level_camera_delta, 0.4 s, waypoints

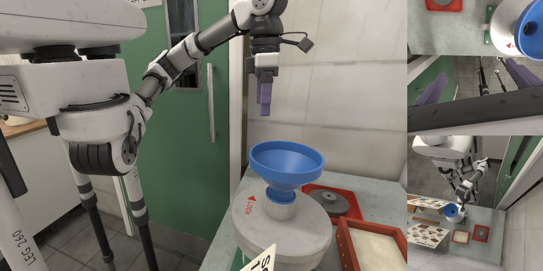R 142 131 508, 0 100 -1, -17 -1 -99, 110. Base. Camera 513, -2 38 93, 100 5 0

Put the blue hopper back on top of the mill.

done
